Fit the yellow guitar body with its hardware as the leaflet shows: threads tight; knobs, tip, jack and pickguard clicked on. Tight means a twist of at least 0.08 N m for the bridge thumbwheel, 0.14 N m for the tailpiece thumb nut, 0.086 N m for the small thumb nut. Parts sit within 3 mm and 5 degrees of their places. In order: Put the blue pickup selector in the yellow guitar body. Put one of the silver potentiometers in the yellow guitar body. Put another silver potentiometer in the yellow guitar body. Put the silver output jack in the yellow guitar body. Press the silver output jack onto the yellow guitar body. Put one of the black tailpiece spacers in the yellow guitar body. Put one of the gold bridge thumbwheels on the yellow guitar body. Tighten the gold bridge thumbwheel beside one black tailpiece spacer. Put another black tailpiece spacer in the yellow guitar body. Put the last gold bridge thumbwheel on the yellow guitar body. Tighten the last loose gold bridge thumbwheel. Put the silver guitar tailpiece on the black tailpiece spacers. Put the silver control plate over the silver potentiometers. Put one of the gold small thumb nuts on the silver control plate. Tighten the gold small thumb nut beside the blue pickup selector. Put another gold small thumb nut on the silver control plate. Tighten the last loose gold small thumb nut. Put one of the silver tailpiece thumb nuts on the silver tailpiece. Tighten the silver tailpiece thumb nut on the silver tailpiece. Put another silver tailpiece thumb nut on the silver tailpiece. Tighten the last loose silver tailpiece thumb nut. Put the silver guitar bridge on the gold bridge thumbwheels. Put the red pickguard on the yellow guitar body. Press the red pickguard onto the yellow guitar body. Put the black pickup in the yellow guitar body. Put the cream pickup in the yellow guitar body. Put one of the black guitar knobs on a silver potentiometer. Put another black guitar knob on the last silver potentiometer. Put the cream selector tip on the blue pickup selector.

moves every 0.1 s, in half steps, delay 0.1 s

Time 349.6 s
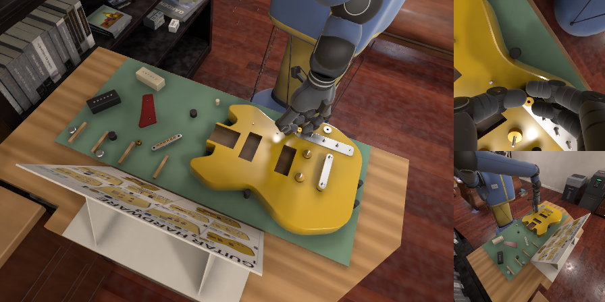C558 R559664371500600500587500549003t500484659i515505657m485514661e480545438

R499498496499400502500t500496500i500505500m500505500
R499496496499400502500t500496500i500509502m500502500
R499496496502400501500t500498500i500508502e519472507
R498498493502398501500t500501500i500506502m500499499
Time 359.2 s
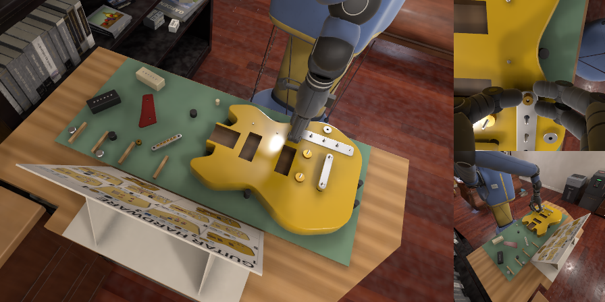C558 R558664370500600501534499594014t500480659i515515659m485518661e482539440

R502498494500398500500i500502501
R504498495500398500500e527470503
R505500493498398499500
R506500494498400499500
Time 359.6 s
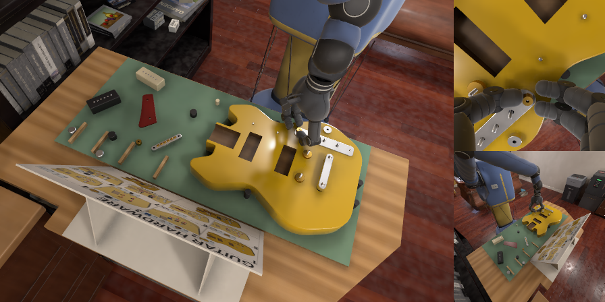C558 R558664369500600501461499592015t500480659i515517660m485518660e488532441

R505500498500414500500
R504498499500452500500e516484502
hold
hold
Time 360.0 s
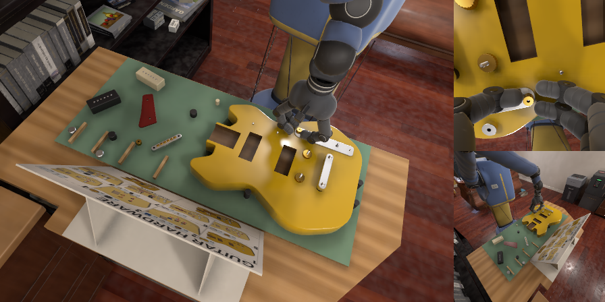C558 R558664368500600501422500563015t500480659i515517660m485518660e493527442

hold
R502500501500500500500
Rt500503499i500498500m500498500
R502498501t500506499i500495500m500495500
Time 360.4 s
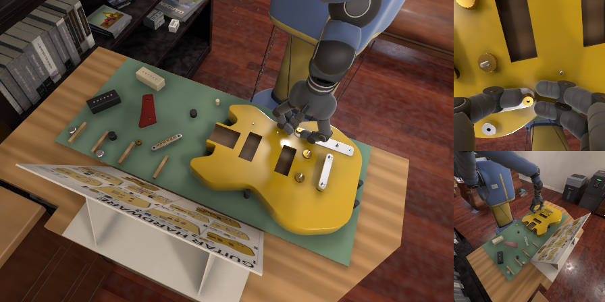C558 R558664368500600501422500563015t500480659i515517660m485518660e493527442

R502496501499502502500t500505500
Rt500499500i500495500m500495500
R501498503498502499500i500495500m500495500
R501500503498502499500i500495500m500500499
